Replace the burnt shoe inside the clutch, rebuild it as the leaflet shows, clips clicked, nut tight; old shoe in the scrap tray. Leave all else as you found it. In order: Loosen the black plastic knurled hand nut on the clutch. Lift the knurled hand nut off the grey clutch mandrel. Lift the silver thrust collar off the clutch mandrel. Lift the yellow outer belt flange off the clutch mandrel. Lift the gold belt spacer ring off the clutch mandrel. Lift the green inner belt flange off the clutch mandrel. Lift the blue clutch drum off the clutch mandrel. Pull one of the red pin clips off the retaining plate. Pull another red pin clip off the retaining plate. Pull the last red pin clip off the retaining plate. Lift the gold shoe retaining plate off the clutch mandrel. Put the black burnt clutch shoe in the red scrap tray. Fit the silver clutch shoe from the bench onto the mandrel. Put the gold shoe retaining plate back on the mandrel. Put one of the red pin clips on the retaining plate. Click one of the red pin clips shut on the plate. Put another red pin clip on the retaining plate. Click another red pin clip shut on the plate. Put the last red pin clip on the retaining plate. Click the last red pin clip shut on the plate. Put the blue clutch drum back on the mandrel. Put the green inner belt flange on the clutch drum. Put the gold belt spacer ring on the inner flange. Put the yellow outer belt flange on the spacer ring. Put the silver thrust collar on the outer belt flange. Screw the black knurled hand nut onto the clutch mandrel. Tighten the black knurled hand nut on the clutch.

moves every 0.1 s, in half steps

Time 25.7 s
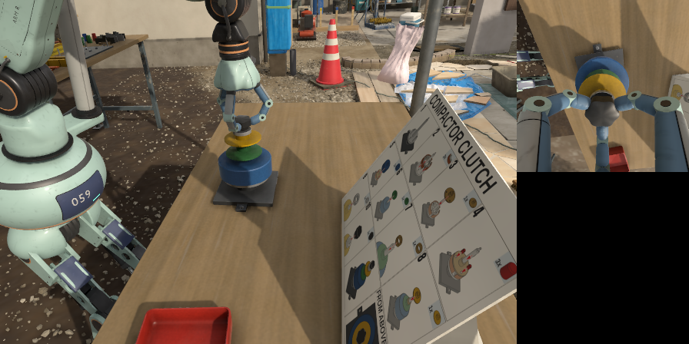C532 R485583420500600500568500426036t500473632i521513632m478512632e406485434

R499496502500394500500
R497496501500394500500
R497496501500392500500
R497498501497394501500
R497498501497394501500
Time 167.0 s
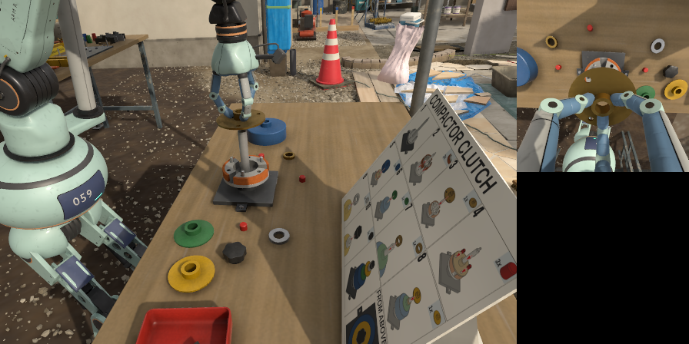C532 R484575420500600500441500419026t500478645i518510645m483510645e404482435

hold
hold
hold
R499510502
R497520501
R498526499
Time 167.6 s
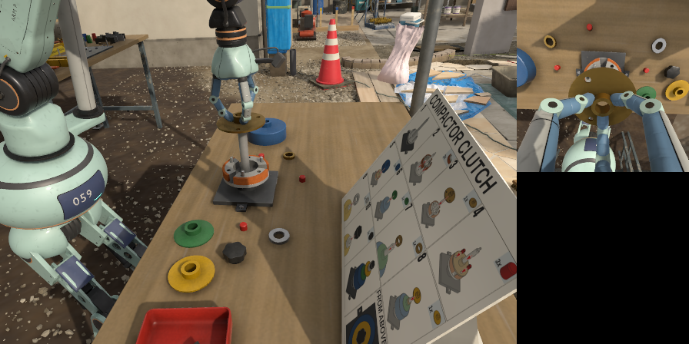C532 R484578420500600500441500419026t500478645i518510645m483510645e404483435

R500528500
R500532500
R500536500
R500548500
R500560500
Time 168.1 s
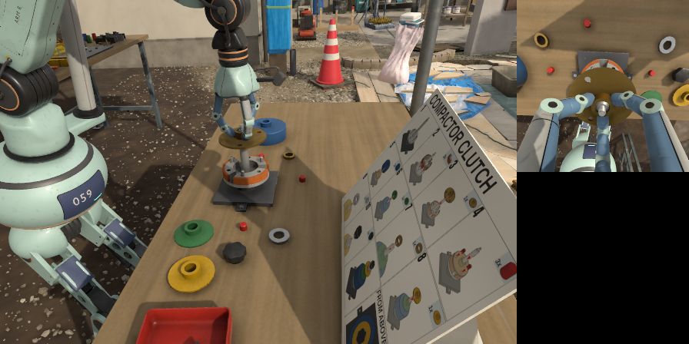C532 R484588420500600500441500419026t500478645i518510645m483510645e408485434

R500562500
R500558500
R500544500
R500532500
R500524500
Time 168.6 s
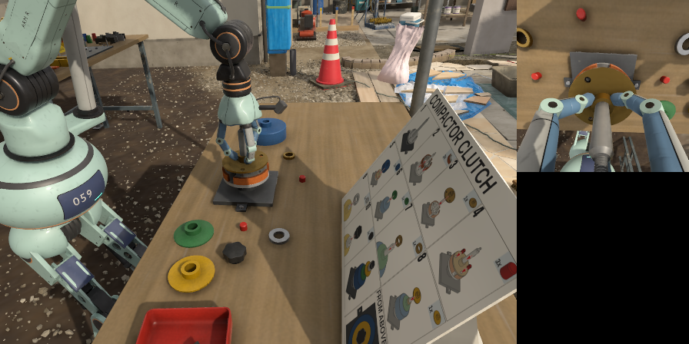C532 R484602420500600500441500419026t500478645i518510645m483510645e413490433

R499520502
hold
R500500500
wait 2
R500502500t500505498i493496497m507496497
Rt500501500i499500500m501500500
Rt500498500i502501500m498501500
Rt500496500i503502500m496502500
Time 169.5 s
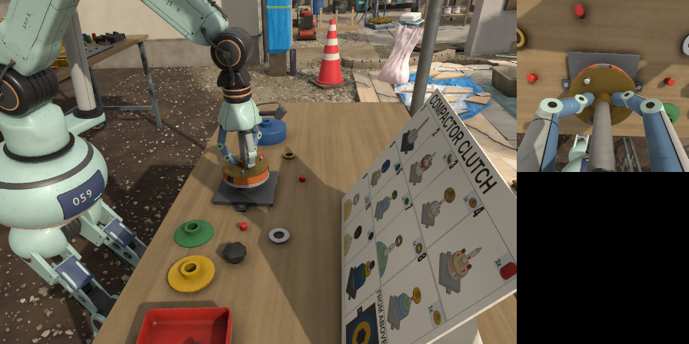C532 R484605420500600500441500419029t500477646i520511645m482510645e414491433

Rt500494500i505503500m493504500
Rt500492501i506504501m493504501
Rt500492501
Rt500493501i504502501m496502501
R500496500t500495501i503502501m497502501
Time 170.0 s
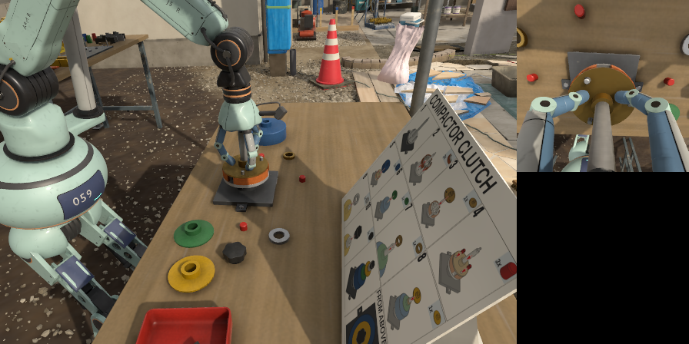C532 R484605420500600500441500419044t500468646i525514646m475514645e414491433

R500484500t500499501
R500464500t500505499i494497499m505497499
R500446500t500511497i487492496m513493496
R497432501t500502500i497498500m502499500
R500418500i505503501m495503501
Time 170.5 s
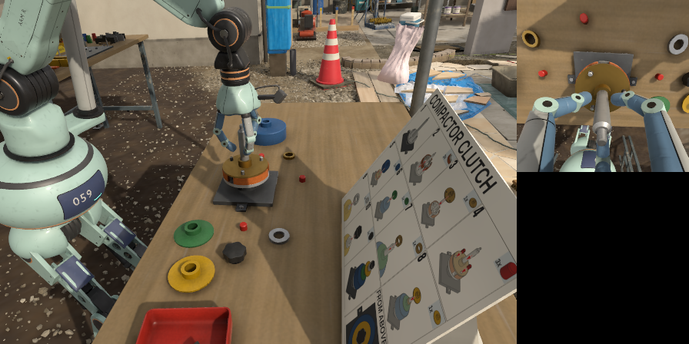C532 R484593420500600500441500419031t500473645i519511644m481511644e410487434

R500418500m492504503
R498430499
R500444500
R500462500
R500478500
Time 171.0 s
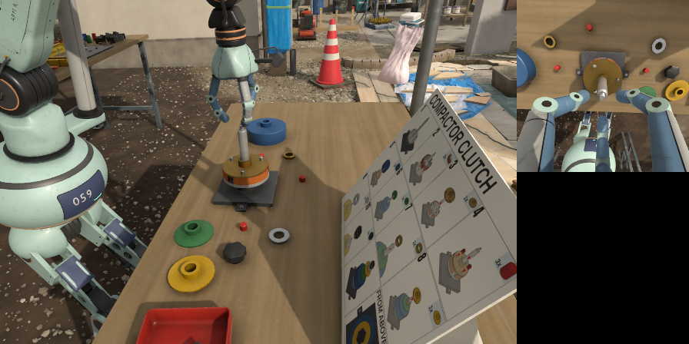C532 R484576420500600500441500419045t500469646i526515646m473515647e404482435

R500492500
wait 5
R501500498
hold
hold
hold
Rt500497501i503501501m498502500
Rt500485504i513507504m487508503
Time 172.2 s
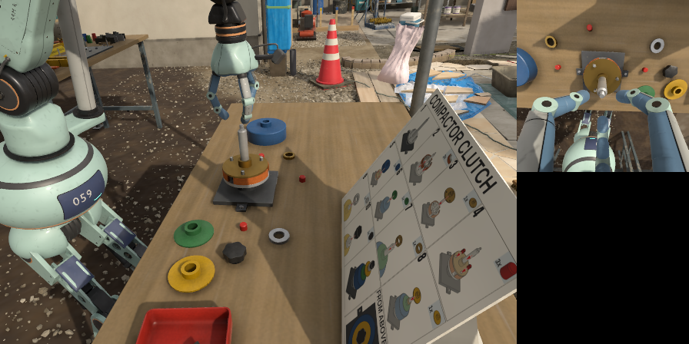C532 R484575420500600500441500419046t500469647i527516646m473515647e404482435

Rt500467504i527515504m472517503
Rt500458500i537522500m466520501
Rt500468497m469518497
Rt500483497i520512496m480511496
Rt500492498
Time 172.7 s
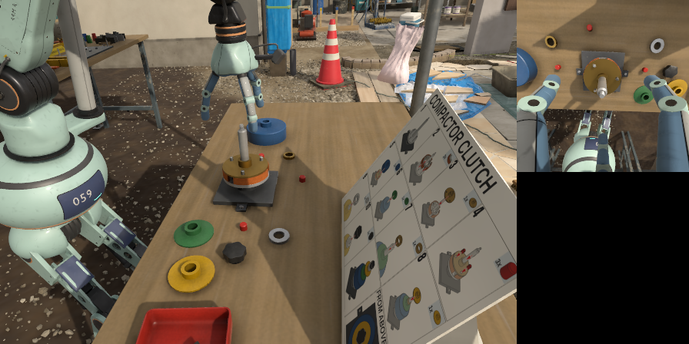C532 R484575420500600500441500419139t500422648i566539648m433539648e404482435

Rt500494498
hold
R502500501t500502500i497498500m503499500
R511500502498502499500t500514500i490494500m510494500
R524500504498504499500t500513500
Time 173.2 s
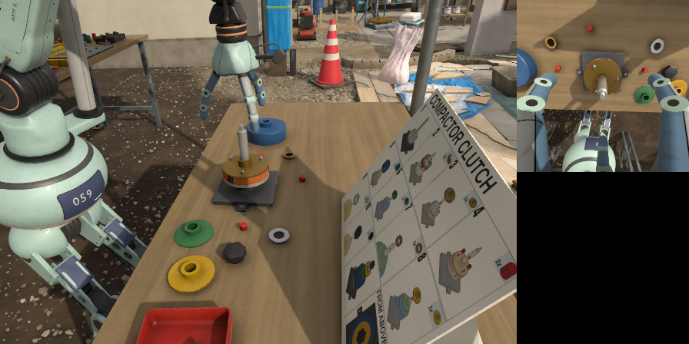C532 R485575420500600500441500419138t500423647i566538648m434539648e404482435

R543502508499506502500t500510499i492495499m508495499
R561502513498510503500t500506499i492495499m508495499
R579504515496512502500t500505500i491495499m509495499
R590504517496514502500t500505500i490495500m510495500
R594516518496514502500t500506500i489494500m511494500
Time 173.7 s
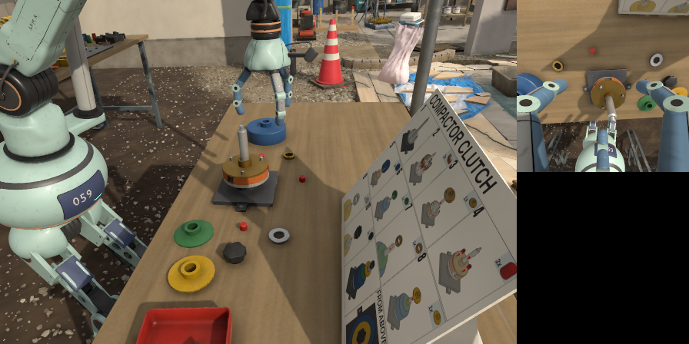C532 R502575423497600497434496425107t500436647i552530646m448530646e419495436

R591532516496514502500t500508500i489494500m511494500
R569560513496514502500t500508500i490494500m510494500
R540586508497512501500t500508500i490494496m510494496
R522600503499510502500t500508500i490494492m510494492
R512598501499508502500t500508500i488493487m512493487
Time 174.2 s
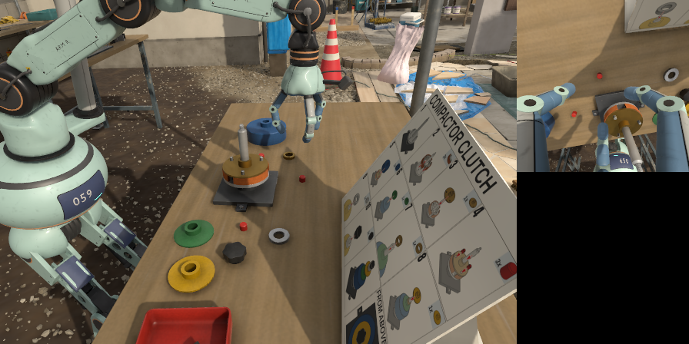C532 R518593426494600495425492434073t500448647i535520643m465520643e436518438

R507588500497506501500t500511497i490494490m510494490
R503572499498504499500t500512493i491494494m509494494
R500554500t500512490i491495498m509495498
R500536500500502500500t500512489i495497499m505497499
R500520500t500510493i496498500m504498500
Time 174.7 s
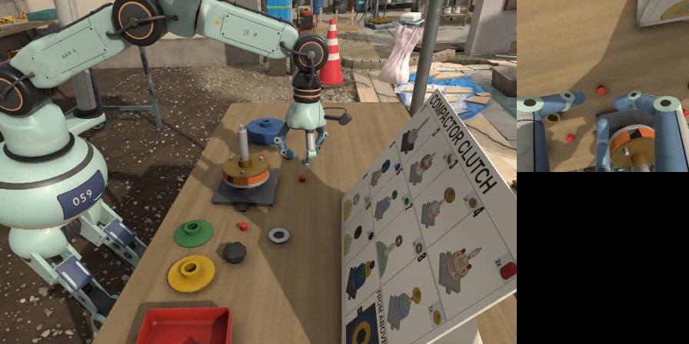C532 R519611426493600494423491437039t500467636i521512633m479512633e439526438

Rt500508496
Rt500506499i498499500m502499500
Rt500505500
Rt500504500
Rt500503500
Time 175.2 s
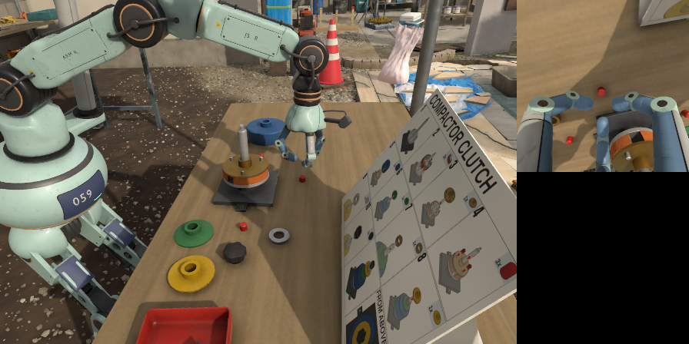C532 R519612426493600494423491437028t500477633i519511633m481511633e440526438

hold
hold
R500510500
R498522499
R498534499
R498542499
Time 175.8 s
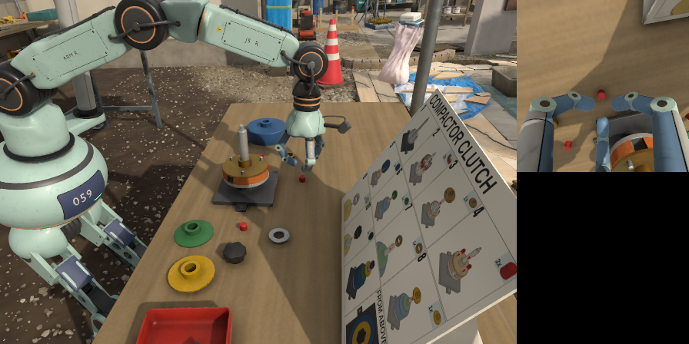C532 R519616426493600494423491437027t500478633i519511633m481511633e440528437

R500542500
R500536500
R501528498
R498520499
R500510500
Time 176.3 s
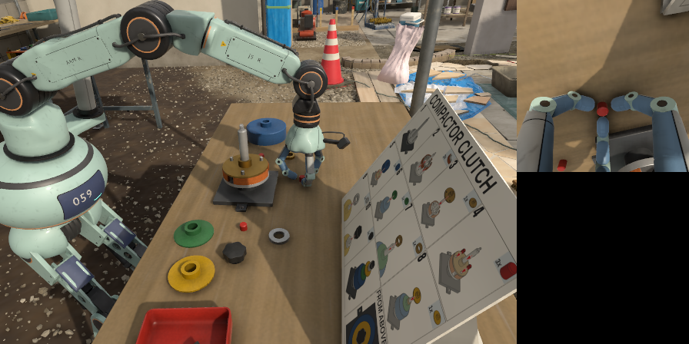C532 R518625425493600494423491437027t500478633i519511633m481511633e442532437

hold
hold
Rt500505500i496497500m504497500
Rt500509500
Rt500504500i496497500m504498500
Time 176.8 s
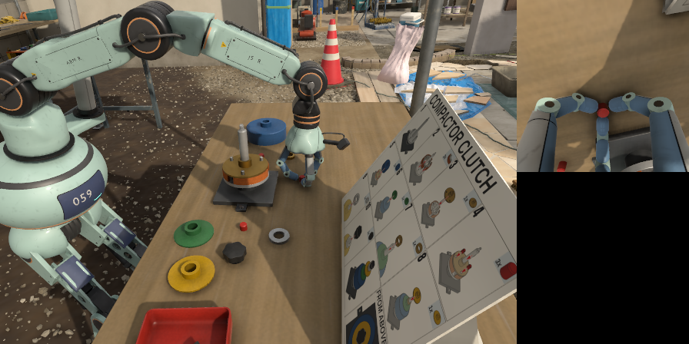C532 R518626426493600494423491437018t500485632i516509633m484509633e442532437

Rt500503500i495498500m505498500
Rt500502500i495498500m505498500
Rt500501499i497499498m503499498
R500498500t500502498i496498496m504498496
R500488500
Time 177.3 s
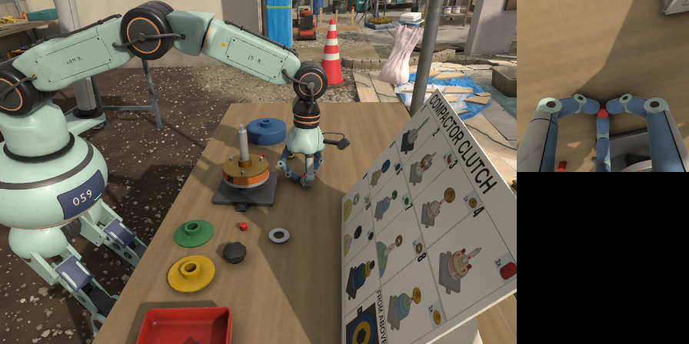C532 R518625425493600494423491437012t500486632i512507632m488507632e442532437

R500474500t500503499i496498498m504497498
R500458500500504500500
R498446499500510500500
R497430501500516500500m504498498
R493422500500520500500
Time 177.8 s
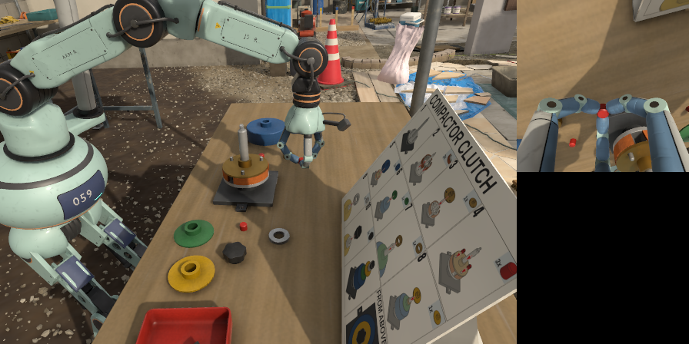C532 R518611426493600495418491444012t500487632i512507632m488507632e440526437

R472428495500524500500
R448444491502526501500
R430466493502520501500
R420486497499512502500
R426496498
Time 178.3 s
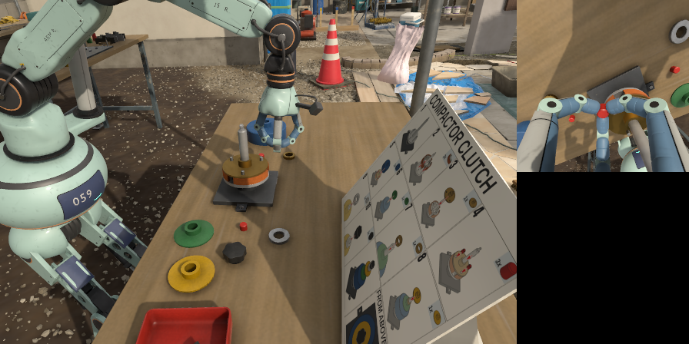C532 R502600424492600496409491459012t500487632i512507632m488507632e428506436

R441498498
R460502499
R474506499
R487504501
hold
